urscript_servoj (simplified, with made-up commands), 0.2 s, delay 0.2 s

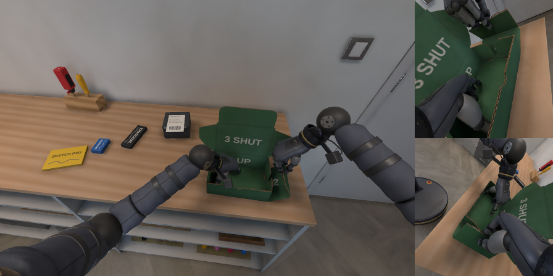R joints 55 37 -53 88 81 -86 -51, 533 -172 105, 0 -21 -98, -2 98 -21, 0, tips 15 41 125, 17 53 126, 6 44 67, -10 40 59, -21 40 54. L joints 29 15 -42 96 30 -70 1, 524 11 12, 0 0 -100, -73 69 0, 73, tips 15 13 122, 15 -106 123, 7 -43 74, -10 -40 66, -21 -39 60. Torso joints 757. Base. Camera 127 15 622, 70 13 -70, 18 -98 0
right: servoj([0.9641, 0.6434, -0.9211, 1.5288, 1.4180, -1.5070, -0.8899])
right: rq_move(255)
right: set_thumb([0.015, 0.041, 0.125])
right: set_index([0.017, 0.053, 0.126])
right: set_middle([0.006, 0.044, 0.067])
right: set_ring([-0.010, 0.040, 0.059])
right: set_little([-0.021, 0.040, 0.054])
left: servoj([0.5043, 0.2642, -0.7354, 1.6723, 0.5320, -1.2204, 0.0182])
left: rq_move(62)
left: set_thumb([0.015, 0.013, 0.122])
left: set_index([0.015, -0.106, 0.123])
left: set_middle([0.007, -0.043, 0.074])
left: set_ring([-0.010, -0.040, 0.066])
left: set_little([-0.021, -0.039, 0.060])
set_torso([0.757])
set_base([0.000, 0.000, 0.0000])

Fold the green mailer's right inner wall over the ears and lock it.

right: servoj([1.0445, 0.5441, -1.0124, 1.5252, 1.3352, -1.5504, -0.7624])
right: set_thumb([0.018, 0.062, 0.115])
right: set_index([0.020, 0.031, 0.116])
right: set_middle([0.006, 0.044, 0.064])
right: set_ring([-0.010, 0.041, 0.057])
right: set_little([-0.021, 0.041, 0.051])
left: servoj([0.4946, 0.2627, -0.7393, 1.6506, 0.5328, -1.1952, 0.0085])
left: rq_move(102)
left: set_thumb([0.017, 0.008, 0.124])
left: set_index([0.016, -0.106, 0.123])
left: set_middle([0.007, -0.043, 0.075])
set_torso([0.756])
set_base([0.000, 0.000, 0.0004])
